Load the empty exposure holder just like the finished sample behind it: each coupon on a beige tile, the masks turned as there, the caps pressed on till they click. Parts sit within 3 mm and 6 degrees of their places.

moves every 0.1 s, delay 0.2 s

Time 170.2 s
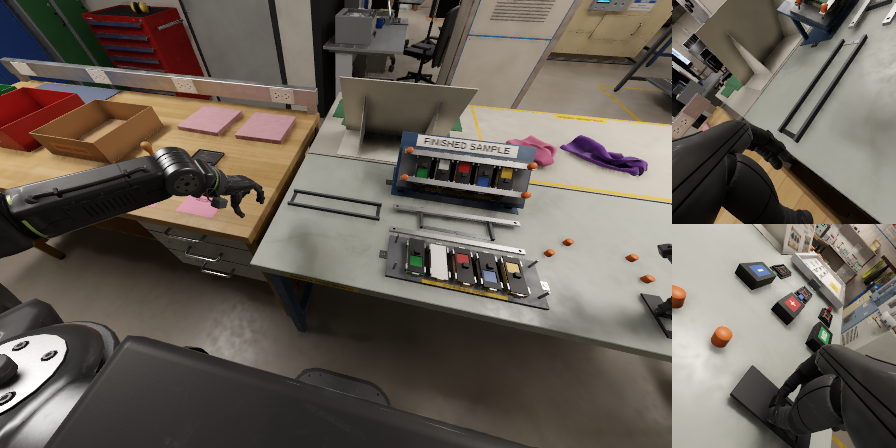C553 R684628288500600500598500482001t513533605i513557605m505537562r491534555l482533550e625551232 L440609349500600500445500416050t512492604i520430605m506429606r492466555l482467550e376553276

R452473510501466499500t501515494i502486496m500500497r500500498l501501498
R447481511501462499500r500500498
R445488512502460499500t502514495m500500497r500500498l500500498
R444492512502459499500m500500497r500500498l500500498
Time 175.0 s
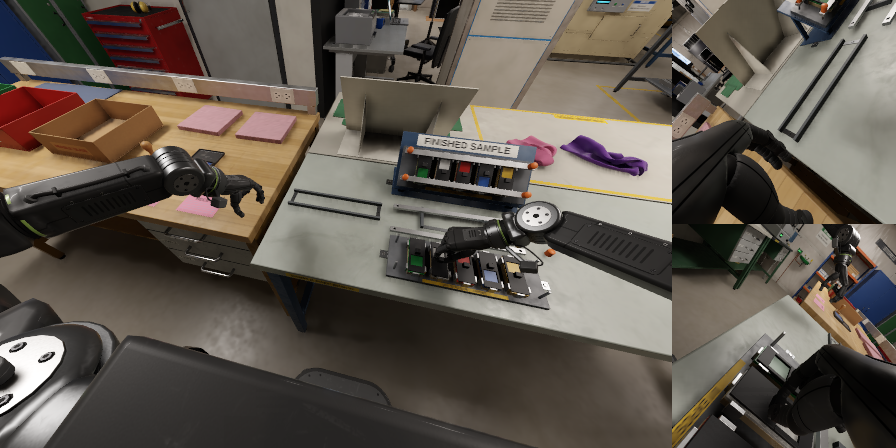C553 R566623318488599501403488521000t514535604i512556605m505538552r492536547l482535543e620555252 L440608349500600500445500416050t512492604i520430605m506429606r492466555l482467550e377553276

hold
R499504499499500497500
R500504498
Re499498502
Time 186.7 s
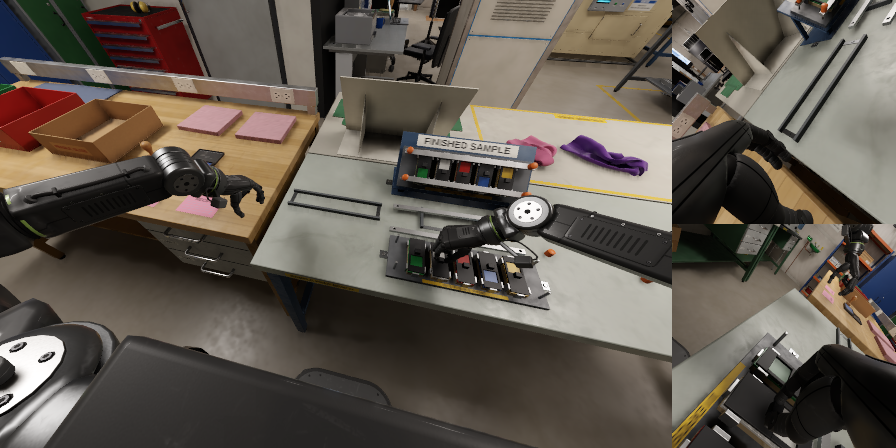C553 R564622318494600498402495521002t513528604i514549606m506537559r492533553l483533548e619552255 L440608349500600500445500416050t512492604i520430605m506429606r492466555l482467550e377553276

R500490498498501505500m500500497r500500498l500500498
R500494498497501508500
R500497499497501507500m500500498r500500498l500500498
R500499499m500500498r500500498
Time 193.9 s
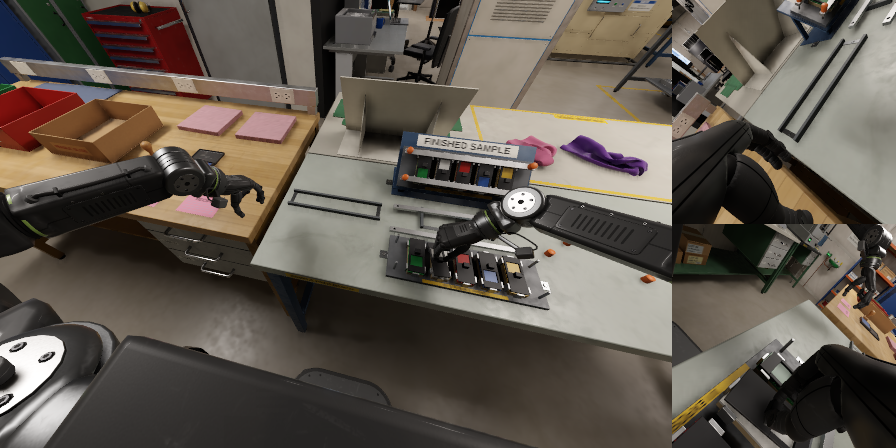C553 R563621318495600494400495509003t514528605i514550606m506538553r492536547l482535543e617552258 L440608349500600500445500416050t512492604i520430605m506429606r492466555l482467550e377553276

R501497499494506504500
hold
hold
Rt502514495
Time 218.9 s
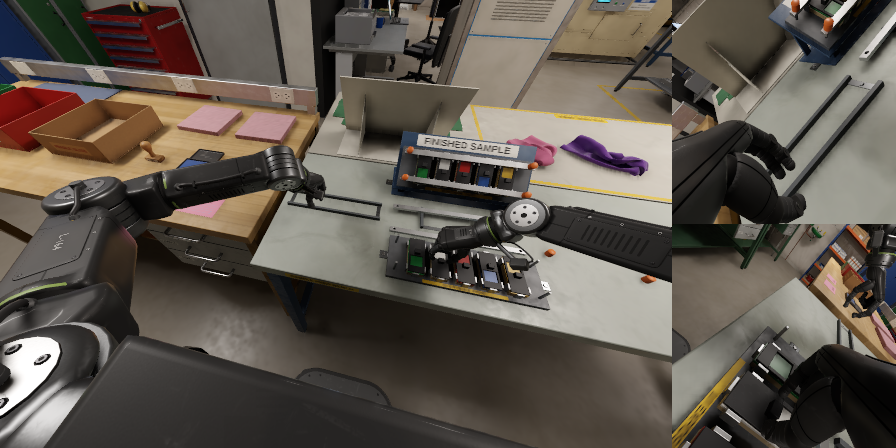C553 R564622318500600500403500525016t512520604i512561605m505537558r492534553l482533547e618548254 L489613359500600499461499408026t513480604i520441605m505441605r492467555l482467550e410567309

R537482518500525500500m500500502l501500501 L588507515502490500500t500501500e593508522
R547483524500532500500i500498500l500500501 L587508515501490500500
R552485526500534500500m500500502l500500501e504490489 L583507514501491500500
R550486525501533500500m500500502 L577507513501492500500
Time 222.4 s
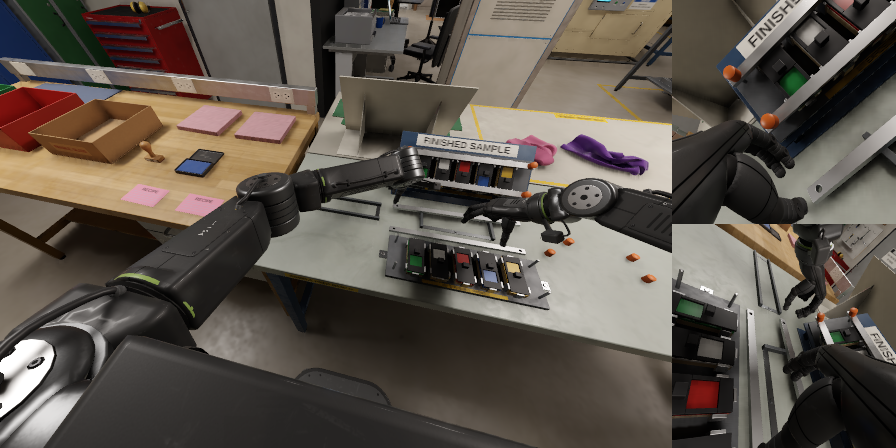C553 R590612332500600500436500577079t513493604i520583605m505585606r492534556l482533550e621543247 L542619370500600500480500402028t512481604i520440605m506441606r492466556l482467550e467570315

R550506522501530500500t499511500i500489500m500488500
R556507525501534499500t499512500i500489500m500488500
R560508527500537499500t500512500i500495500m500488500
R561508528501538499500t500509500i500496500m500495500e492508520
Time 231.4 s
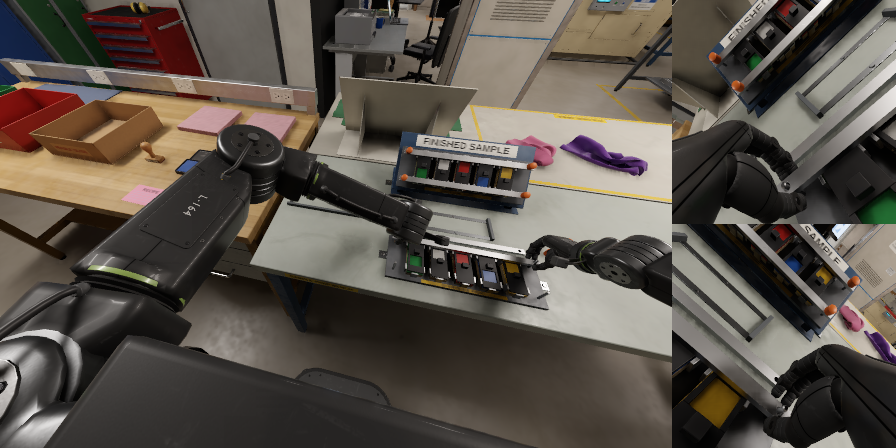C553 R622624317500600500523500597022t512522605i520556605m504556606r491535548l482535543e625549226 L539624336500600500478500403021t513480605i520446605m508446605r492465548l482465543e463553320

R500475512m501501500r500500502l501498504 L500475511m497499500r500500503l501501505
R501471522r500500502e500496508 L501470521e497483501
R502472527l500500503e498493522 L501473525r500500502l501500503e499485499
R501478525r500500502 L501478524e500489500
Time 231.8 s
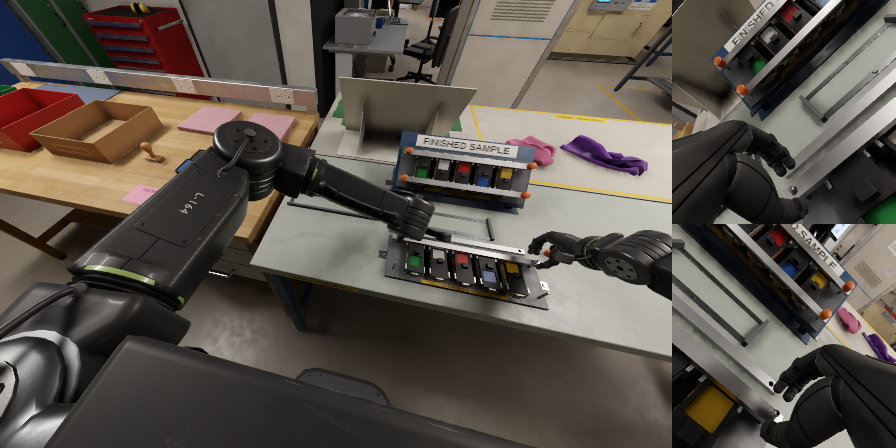C553 R622620318500600500523500597028t513519605i520559605m505560605r492534551l482533547e625548226 L539620337500600500478500403029t513482604i520441606m507440605r492466552l482467547e462551320

R501486517r500500502 L501486516r500500502l500500501e499494500
R500492509e498494511 Le501497500
Re499498506 L499496502
Rr500500501
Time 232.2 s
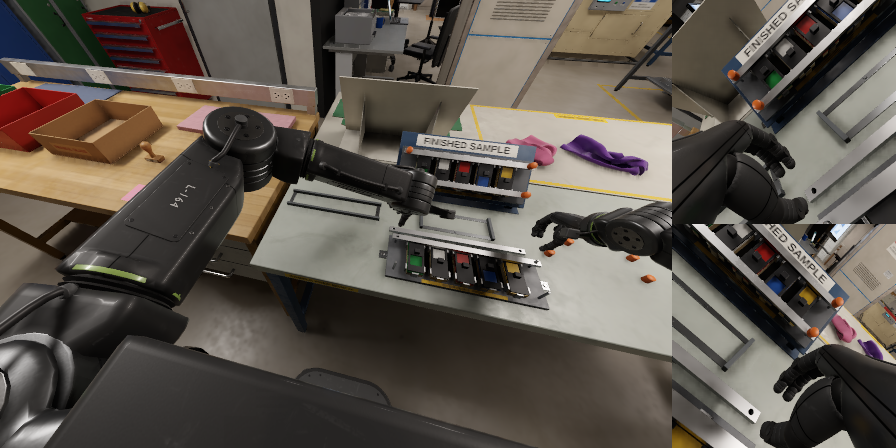C553 R623613326500600500523500597028t513519605i520560605m505560605r492534554l482533550e625545232 L540613345500600500478500403028t513482604i520441606m505440605r492466555l482467550e461547320

hold
hold
hold
Rt500497500i500505501m500497498
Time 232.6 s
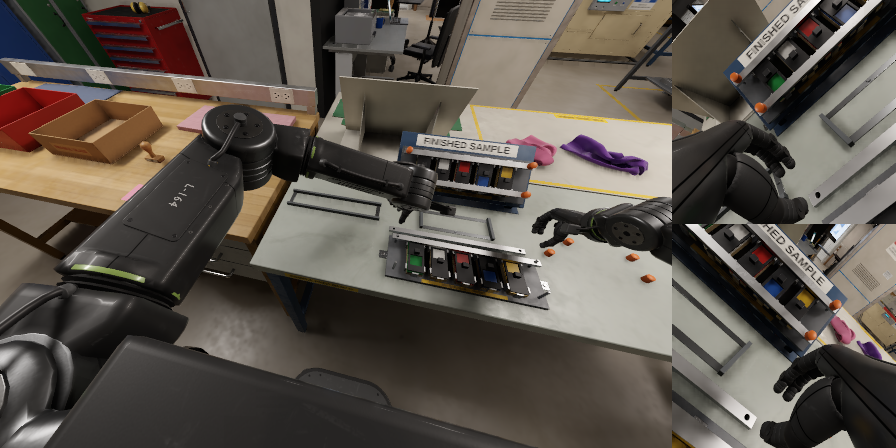C553 R623612327500600500523500597028t513519605i520560605m505560605r492534555l482533550e625545232 L540612345500600500478500403028t513482604i520441606m505440605r492466555l482467550e461546320

Rt500488501i498514502m499486489
Rt500478500i496523500m499478474
Rt500475499i494523498m500481466
Rt500481498i495516497m501491473
Rm501498483
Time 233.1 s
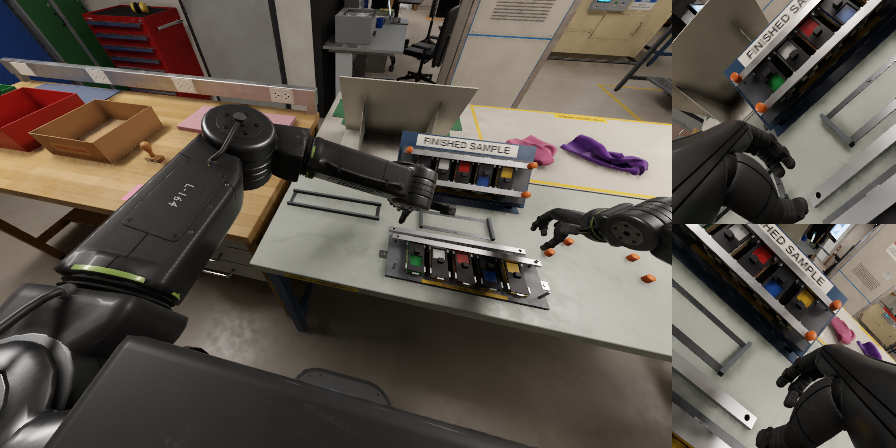C553 R623612327500600500523500597039t512508606i518573607m504545593r492534555l482533550e625545232 L540612346500600500478500403028t513482604i520441606m505440605r492466555l482467550e461546320

hold
Rm500500496
hold
Li499499500
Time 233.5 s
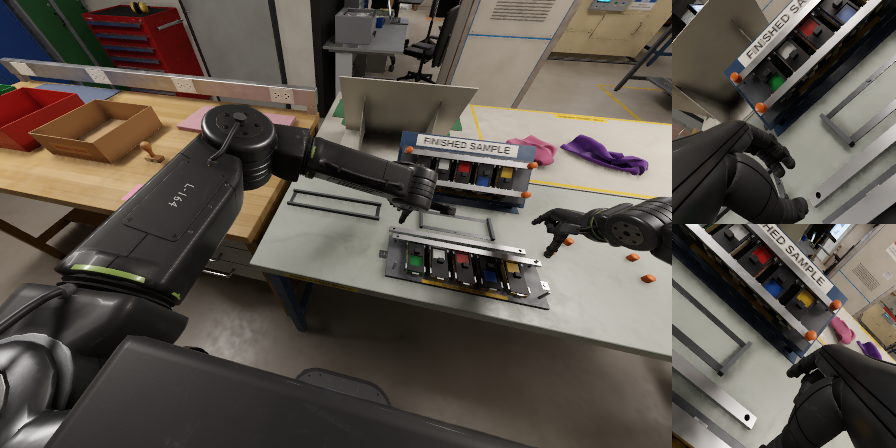C553 R623612327500600500523500597060t513489603i513588604m505536563r492534555l482533550e625545232 L540612345500600500478500403028t513482604i520441606m505440605r492466555l482467550e461546320

Lt500505501i499493501m499506497
Lt499515502i496483502m499515485
Lt499524500i496476499m500522470
Lt500523498i495478497m501516463
Li496487496
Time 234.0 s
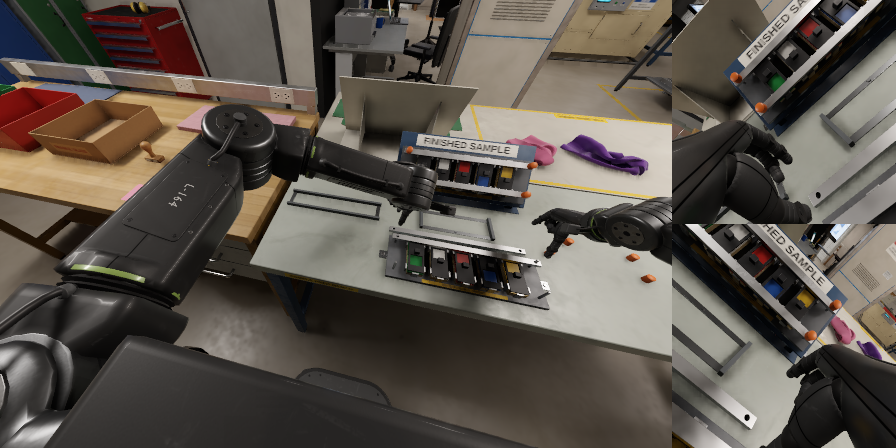C553 R623612327500600500523500597060t513489603i513588604m505536563r492534555l482533550e625545232 L540612345500600500478500403038t512491606i518428608m504452596r492466555l482467550e461546320

Lt501507498i497494498m500502490
Lt500503499m500500496
hold
hold
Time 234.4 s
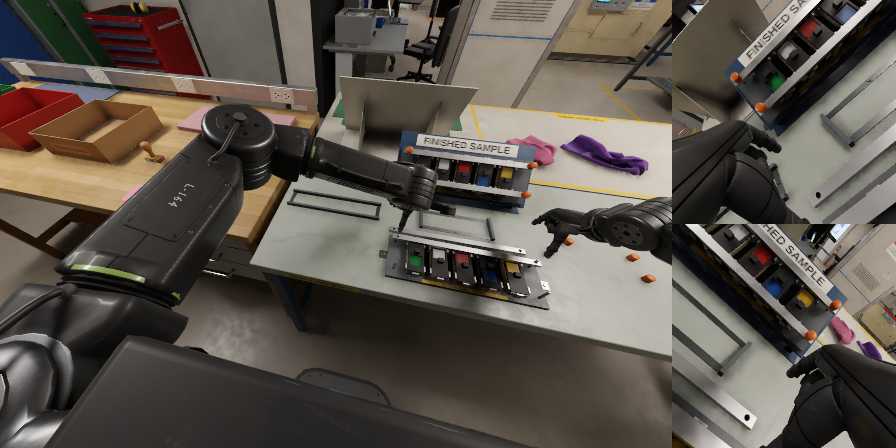C553 R623612327500600500523500597060t512489603i513588604m505536563r492534555l482533550e625545232 L540612345500600500478500403059t513510604i513411604m505464565r492466555l482467550e461546320

R502505501t500509500i499494501 L495505503t500492500i500510499
R506512503500499500500t500513496i499489495 L492512507t500487497i500516492
R510524506t500515490i500488491 L489524510t500485490i500516488
R511532507t500513487i500491488 L489533511t500487487i500511488
R508534505t501512491i501492490 L491535508t501490490i501510494e500520499
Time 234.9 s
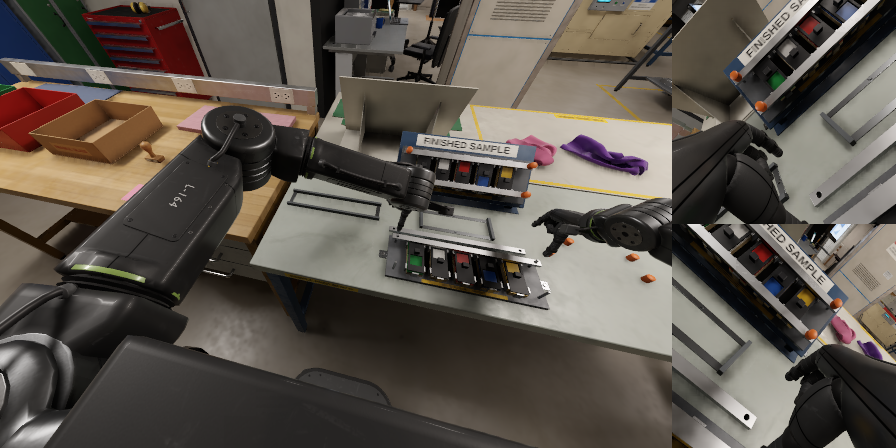C553 R624614328500600500522500598044t513500602i512577605m505536563r492534555l482533550e624546234 L539614347500600500478500403043t513500602i513425600m505463562r492466555l482467550e460548320

R505529502t501511495i501489494 L494530505t501489495i501510498e502517499
R501518500t501509498i501489497 L496519501t501490498i501505500e504511499
Rt500504499i500494499 Lt500495499i500504500e501506499
R499502499i500496500
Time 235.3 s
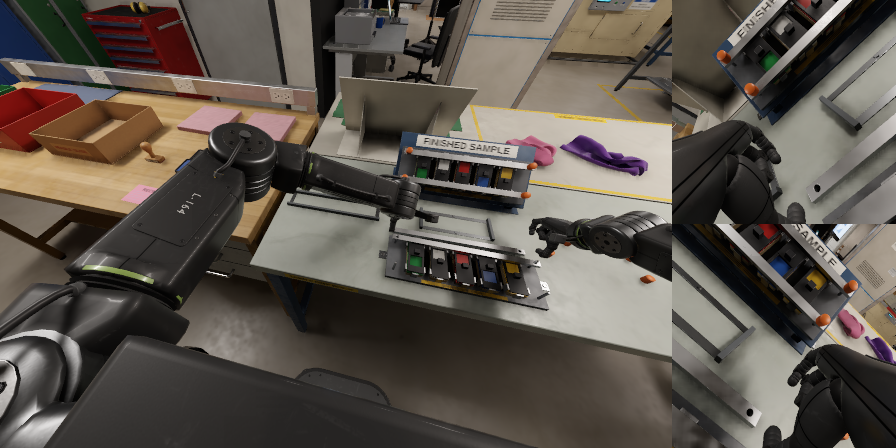C553 R627625329499600499522501598023t514515591i513565592m505536563r492534555l482533550e624549238 L537625349500600500478500403023t514486591i514438591m505463562r492466555l482467550e460554320

Ri500498500
hold
Rt500499500i500499500 Lt500499500
Rt500502500i500496499m500500499r500500499
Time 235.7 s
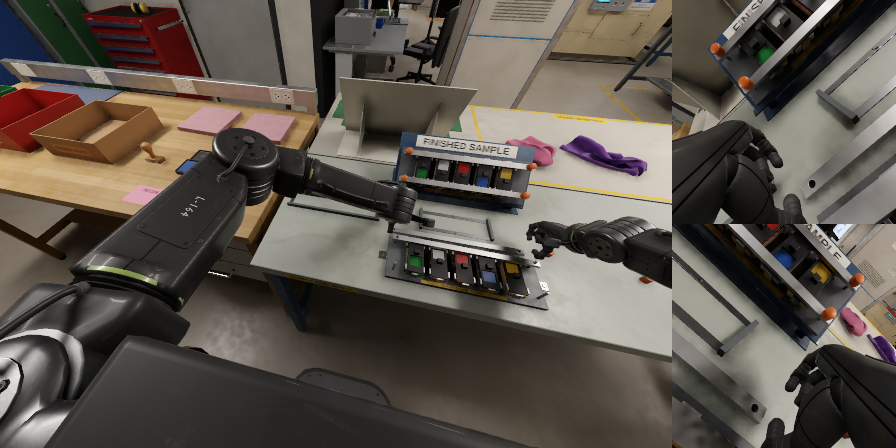C553 R627627329500600500522500598018t513517590i514559591m505536563r492534555l482533550e624549239 L537627350500600500478500403018t513483590i514440591m505463562r492466555l482467550e460555320

Ri500501500m500501500r500499500 Lt500498500
Rt500503499i500498499r500500499 Lt500499500i500503499
Rt501501500i500502500r500500501 L499499499i500500501
hold
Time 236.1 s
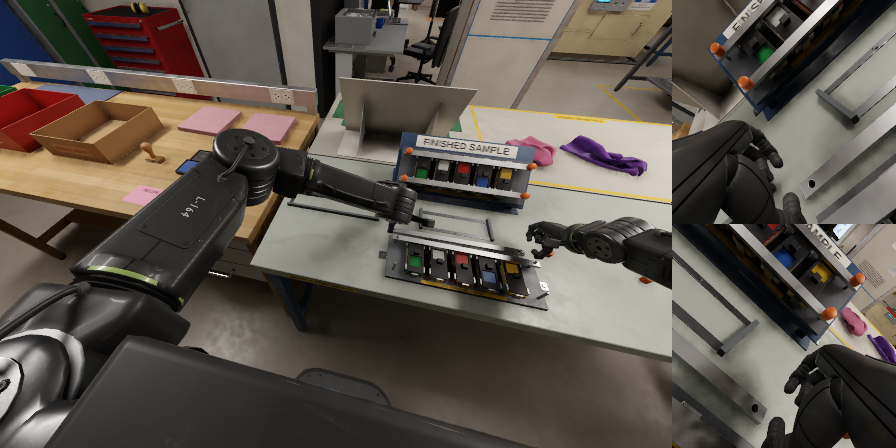C553 R627627329500600500522500598016t513519590i514558591m505537562r492534555l482533550e623549239 L537627350500600500478500403016t513481590i514440591m505463562r492466555l482467550e460555320

Rm500499500 Li500499500
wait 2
R495504501497500500500 L504505500496500500500
R491509503493501501500 L509510500493500501500
R489514504493501501500 L511515500492500501500
R489516504494501501500 L511516499494500501500
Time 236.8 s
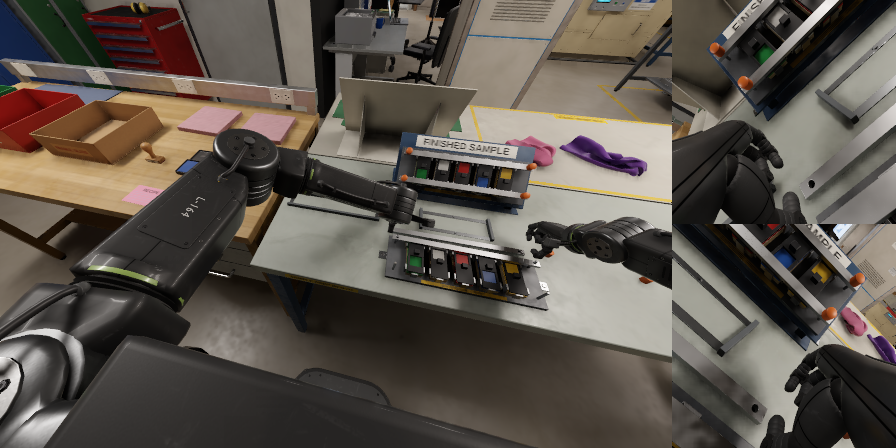C553 R627627330500600498522502598015t514520590i514559591m505536562r492534556l482533550e623549241 L537627350500600498478498403016t513481590i514441591m505463562r492466555l482467550e462556320

R492515502 L507515498
R494512500 L504512498
R497508500501500500500 L501508500501500500500
R498505501503500499500 L500505502503500499500
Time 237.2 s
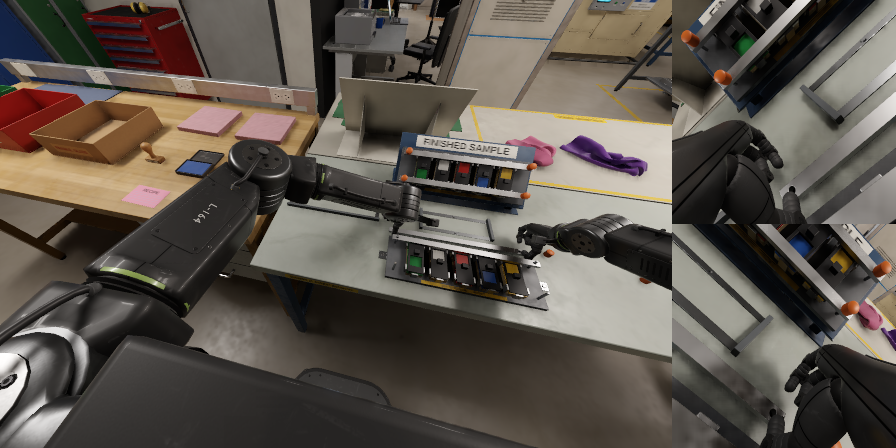C553 R624633331498600492523508597015t514520590i514559591m505536562r492534556l482533550e622550245 L541633349498600492478491403016t513481590i514441591m505463562r492466555l482467550e466559318

R499503503504500499500 L500503504505500499500
R499501503505500499500 L500502504506500498500
R500502503505500499500 L500502504506500498500
R500503502505500499500t500500501 L500503503505500499500
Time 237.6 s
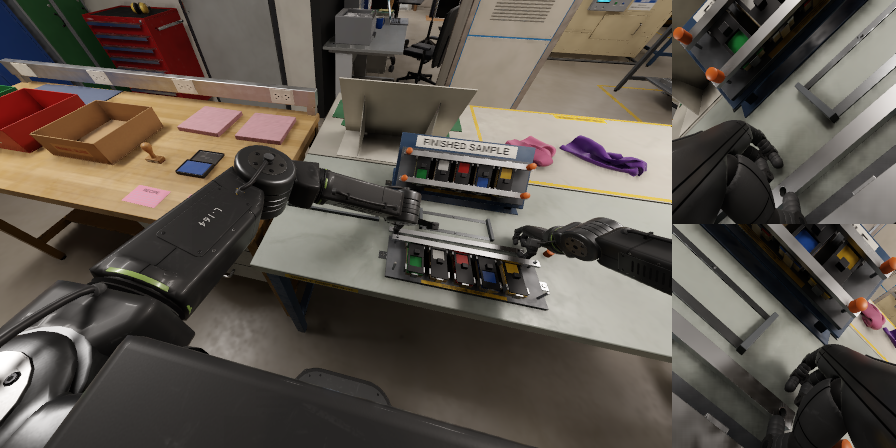C553 R624634331499600494523506597016t514520590i514559591m505536562r492534556l482533550e622551246 L541634350499600494478494403016t513481590i514441591m505463562r492466555l482467550e466560318

R500503502504500499500 L499504502t501500501
R500504501
L499505501
hold
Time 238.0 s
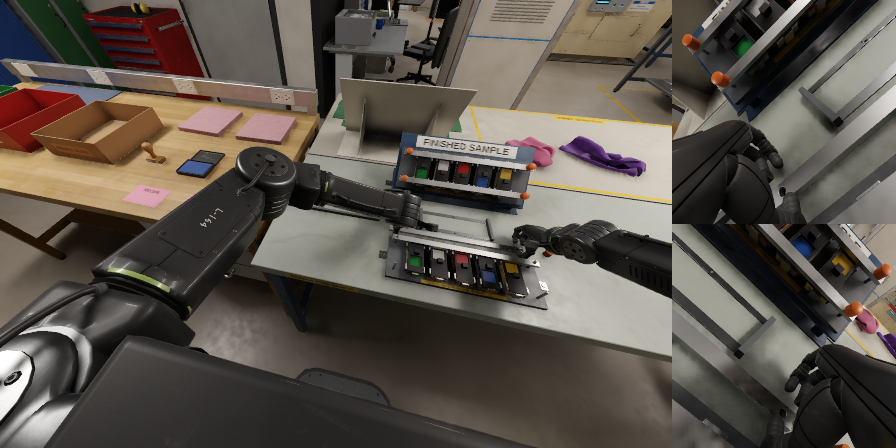C553 R624634333500600499523501597016t514519591i514559591m505536562r492534556l482533550e622552246 L542634352500600499478499403016t514481591i514441591m505463562r492466555l482467550e467561319

Rt500501499
Lt501499499
hold
Lt501498499
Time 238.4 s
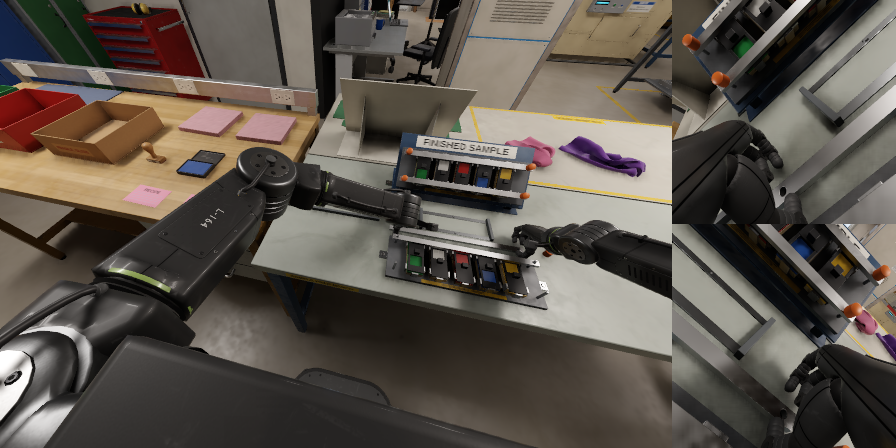C552 R624634333500600499523501597016t513519591i514559591m505536562r492534556l482533550e622552247 L542634352500600499478499403017t514481591i514441591m505463562r492466555l482467550e467561319

Rt501501499
R501502501 L500503502
R501501502 L500501503
R501501504t501501499 L500501504
R501500503 L500500503
R500499501 L499500501
R499500499t500500501i500500501 L498501500t499500500
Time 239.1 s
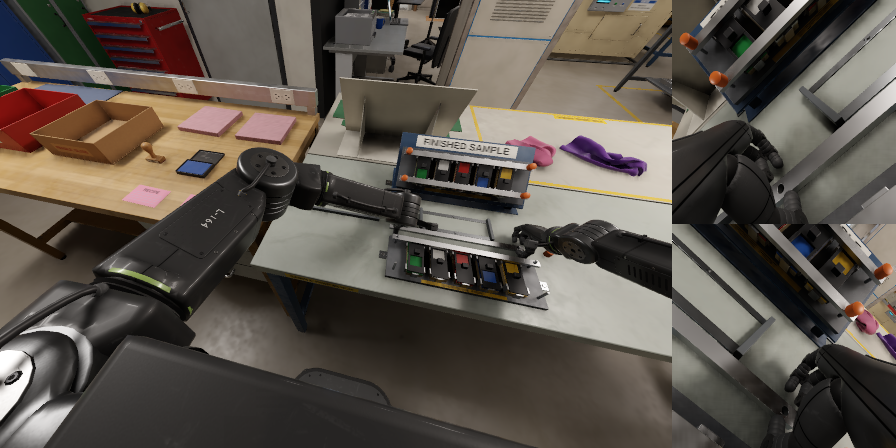C553 R624635333500600499523501597015t514520590i514559591m505536562r492534556l482533550e621552246 L542635352500600499478499403015t515480590i514441591m505463562r492466555l482467550e467561317

R498501499t500499501 Lt499501500
hold
hold
Li500499501
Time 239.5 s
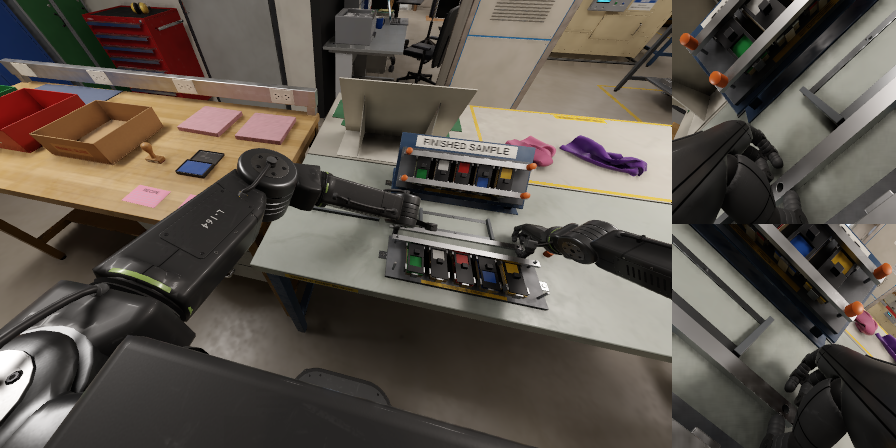C553 R624635334500600500523500597016t514519590i514559591m505536562r492534556l482533550e621553246 L542635353500600500478500403015t514480590i514441591m505463562r492466555l482467550e467562318

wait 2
Rt500505500i500495500 L498500498t500495500i500504501
R497501498
R497501497 L498501497i500504501
Rt500498500i501496501 L498501497t500502500i500504500e500498500
R498500497i500496501 L498501497i500505500e500498500
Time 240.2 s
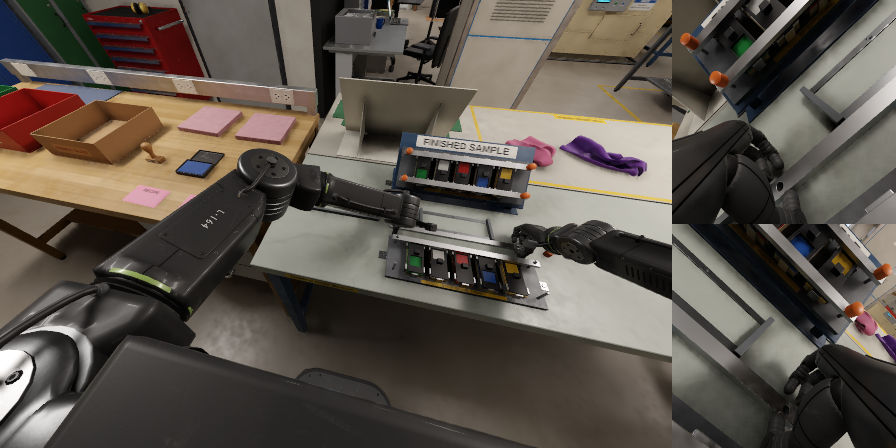C553 R624635334500600500523500597011t514522591i515555591m505536562r492534556l482533550e621553246 L542635353500600500478500403011t514477591i514444591m505463562r492466555l482467550e467562318

Ri500496501 Le500498500
Ri500496500 Li500504501
R499501497i501495500 Li500504501
Li500504501
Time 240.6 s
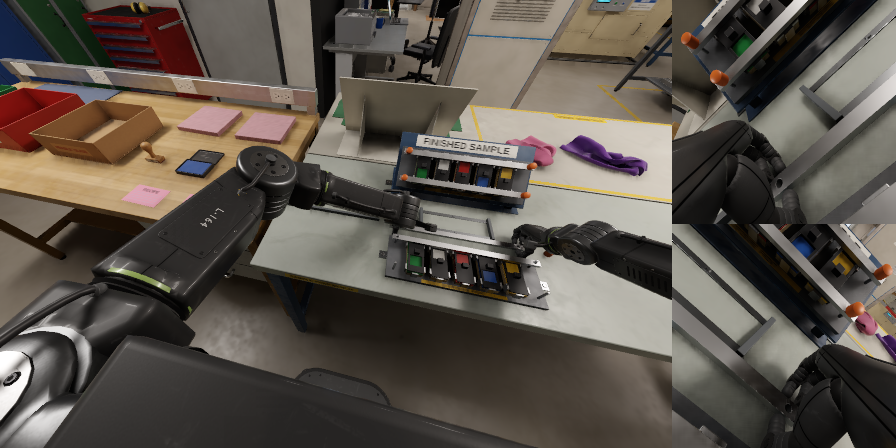C553 R624635333500600500523500597010t514521590i515551591m505536562r492534556l482533550e622553245 L542635352500600500478500403010t514479590i515449591m505463562r492466555l482467550e467560318

R499499497i500496500 L499499497i500504500
R499490497t500503499i500498499m500500499r500500499 L498490497t500499500i500501500
R498478494t501508497i501494496m500500498r500500497l500500498 L498479494t501494498i501504497m500500498r500500499l500500498
R496462483t501512496i502491494m500500497l501500498 L496463483501500499500t501490496i502508494m500500497r500500497
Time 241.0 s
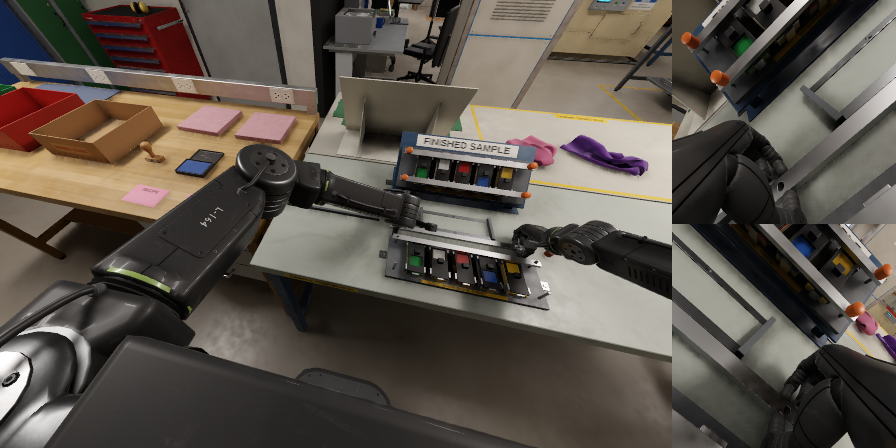C553 R624634333500600500523500597008t514521590i516547591m505536562r492534556l482533550e622552245 L541634352500600500478500403008t514479590i515453591m505464562r492466555l482467550e466560318

R493453469501500500500m500500497 L493454469t501489496i502510494l501500498e488469506
R489458451502500499500t501511495i503487492m500500497r500500498l501501498 L489459451t501489495i502513493m500500497l501500498e489470505
R486471437m500500497r500500498 L487470436502500500500m500500497r500500498
R485485428502499500500i503486492r500500498l500500498 L486485427r500500498l500500498e510463497
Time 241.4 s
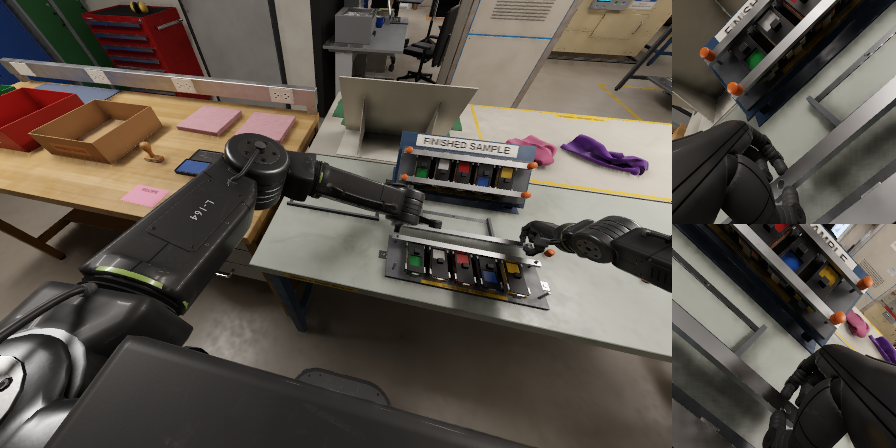C553 R623624327500600501523499597005t514524591i516548592m505536559r492534553l482533548e625549233 L540624346501600501478501403005t515476591i517452592m505463559r492466553l482467548e462552319

R485495427m500500497r500500498l500500498 L486495426502500500500m500500497r500500498l500500498e521458493
R486502437501500500500 L487502438e525463491
R488505452501500500500m500500498r500500498l500500498 L489506452m500500498r500500498l500499498e523476491
R491505471 L492506471m500500498
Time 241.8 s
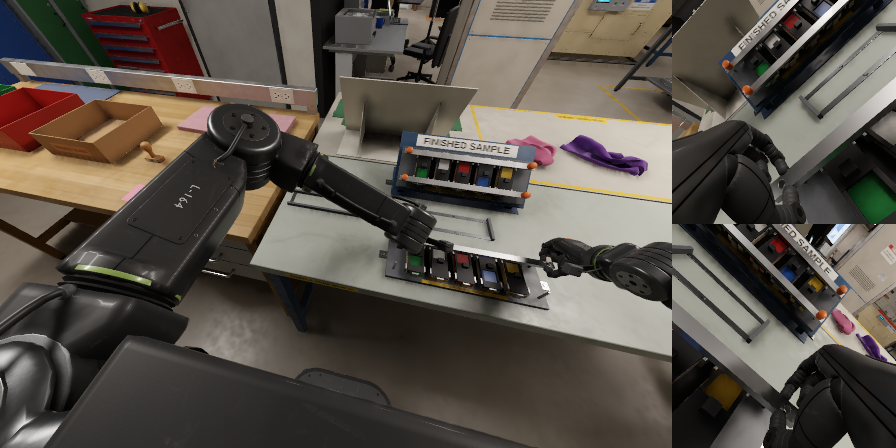C553 R620619309501600503523497597005t514524591i515548592m505536556r492534551l482534546e625550214 L538619328502600503478503403005t515475591i517452592m505463556r492466551l482467546e464544320

Rm500501498r500501498l500501498
Lm500499498r500499498l500499499
hold
hold
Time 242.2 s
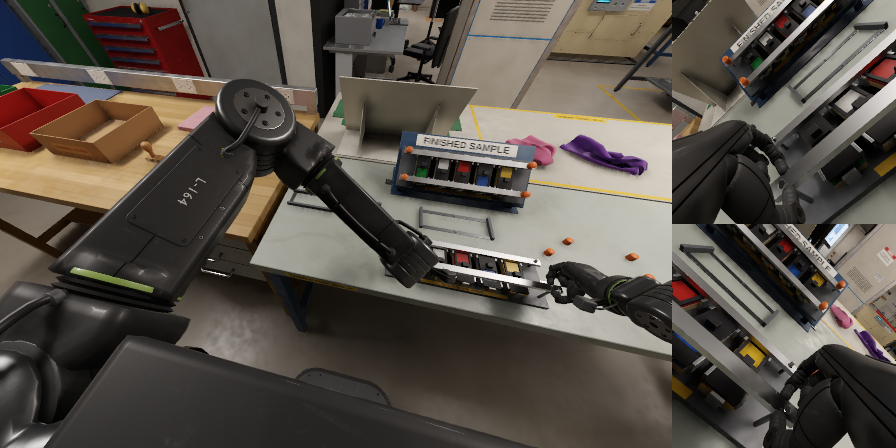C553 R617620297501600504523496597006t514524591i515548593m505537553r492534548l482534543e623552203 L535620316502600504478504403005t515475591i517452592m505463554r492466549l482466544e469537318

R499499498m500501500r500501499 L499499498
L499500499r500499499l500500499
R499503500 L499503500
R499506501 L499506501
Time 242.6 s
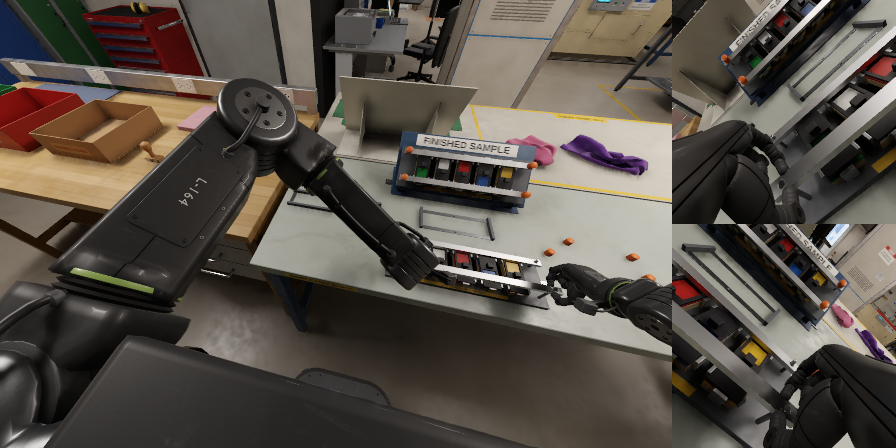C553 R617620297501600504523496597006t514524591i515548593m505538553r492535547l482535543e623552202 L535620316501600503478503403006t515475591i517452592m505462553r492465547l482465543e469537317

R499507501 L499507501
R499507500 L499507501501501500500
R499505500500500500500 L499506500
R499505499 L499505499
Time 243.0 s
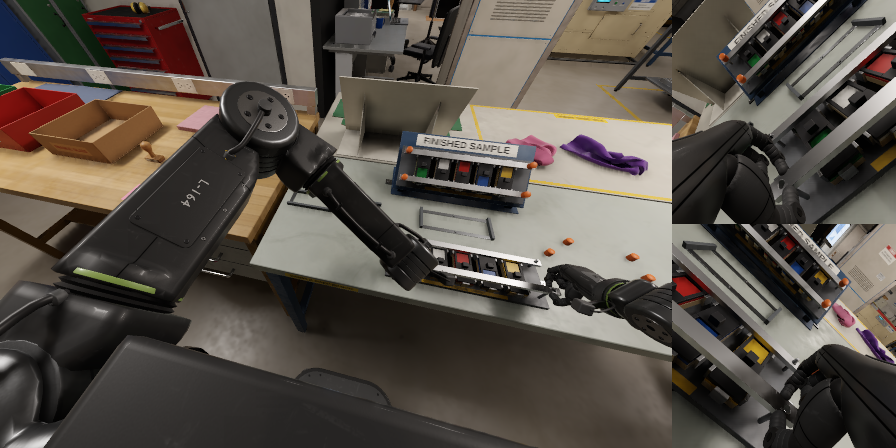C553 R617622297501600504523496597006t514524591i515548593m505538553r492535547l482535543e623552203 L535622316501600503478503403006t515475591i517452592m505462553r492464547l482465542e470539318

L499503499500500500500
hold
hold
hold
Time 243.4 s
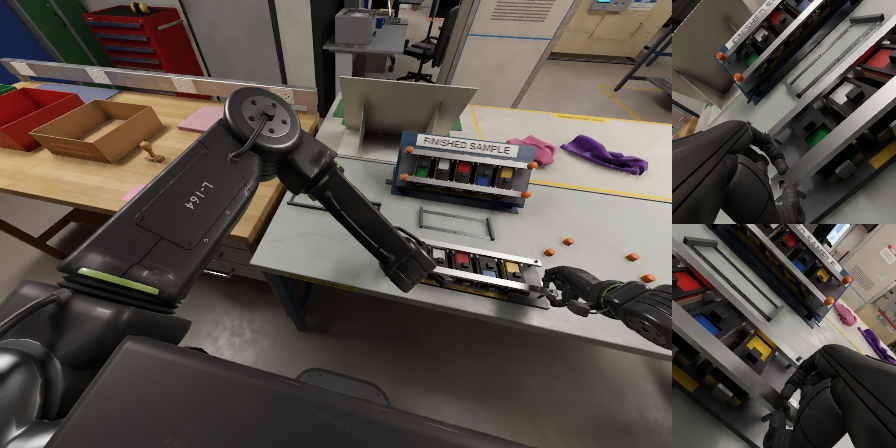C553 R617624297501600504523496597006t514524591i515548593m505538553r492535547l482535543e624552204 L535624316501600504477504403006t515475591i517452592m505462553r492464547l482465542e470540318

hold
hold
R499499500
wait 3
R499504500 L499504499
R499508499 L499508499
R499509499 L499509499
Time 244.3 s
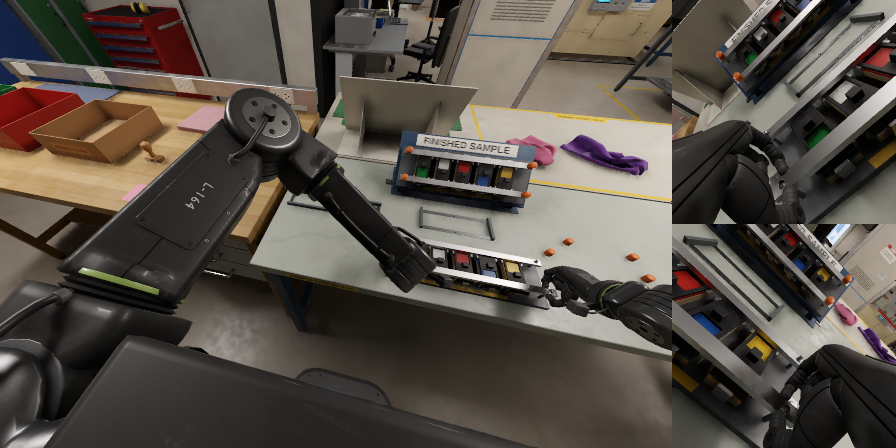C553 R617624297501600504523496597006t514524591i515548593m505538553r492535547l482535543e624552204 L535624316501600504477504403006t515475591i517452592m505462553r492464547l482465542e470540318

R499507499 L499508499
R499504499 Le499509501
L499502499
hold
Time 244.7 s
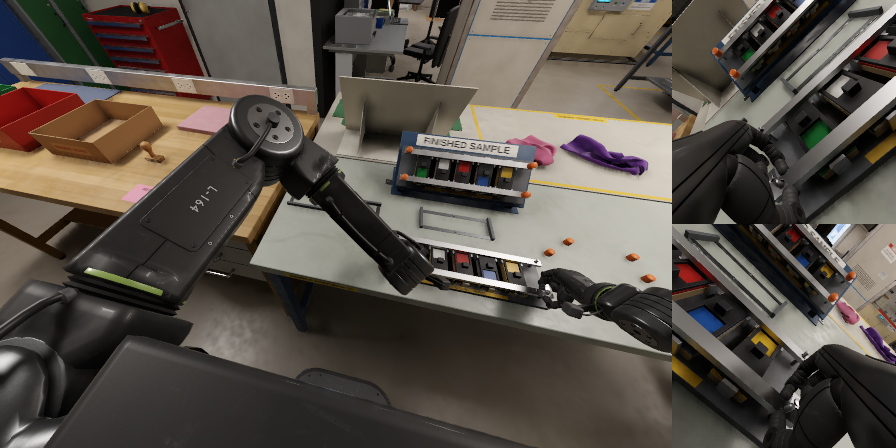C553 R617627297501600504522496597006t514524591i515548593m505538553r492535547l482535543e624552206 L535627316501600504477504403006t515475591i517452592m505462553r492464547l482465542e471543318

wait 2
Rt500505498i501493496 Lt500495498i500507496
R499500500t500500501i500499500 L499500499t500500501i500501500
Rt500499500i500501500 Lt500501500i500499500
Rt500498500i500502500 Lt500502500i500498500
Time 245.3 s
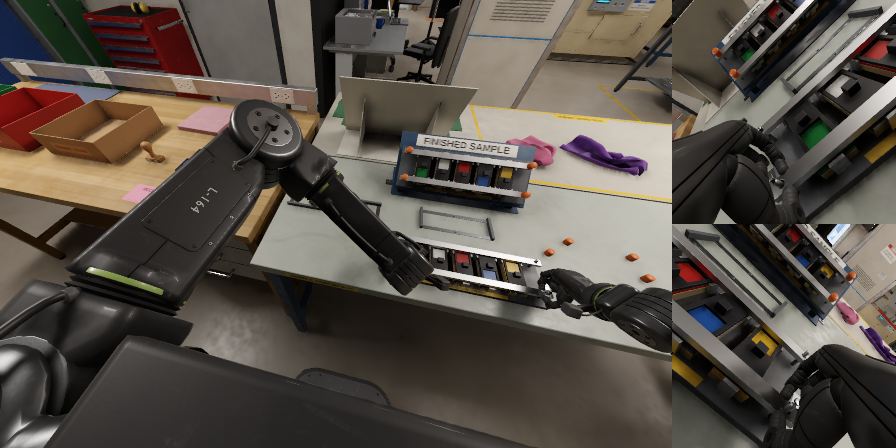C553 R617627297501600504522496597006t514524591i515548593m505538553r492535547l482535543e624552206 L535627317501600504477504403006t515475591i516451592m505462553r492464547l482465542e470544318

Rt500497500i500502500 Lt500503500i500498500
R499499499t500497500i500503500 Lt500503500i500497500
Rt499493499i498510499m500499503r500500502l500500502 Lt499507499i499490499m500501504r500501501l501501502
R499497499t500496499i499509499m500498506r500499503l500499503 L499498499t499504499i498492499m500500505r500501505l500501504
